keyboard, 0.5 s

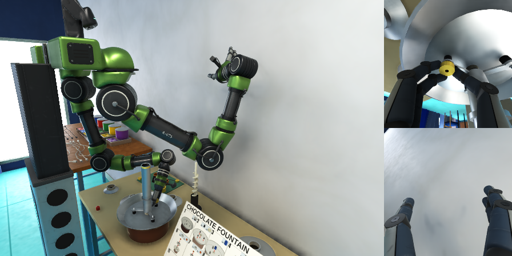R 132 -15 1009, -3 -29 96, 63 -75 -21, 126, tips 0 -75 146, 12 74 147, -12 74 147. L -182 680 975, -27 96 3, -8 1 -100, 12, tips 0 16 143, 12 -20 146, -12 -8 144. Base. Camera 810, 1 28 96, 100 -2 0

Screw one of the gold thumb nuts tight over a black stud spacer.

L> d4 w1 i3 q44 l8 z8 thumb 0 23 9 index 0 -25 10 middle 0 -12 4
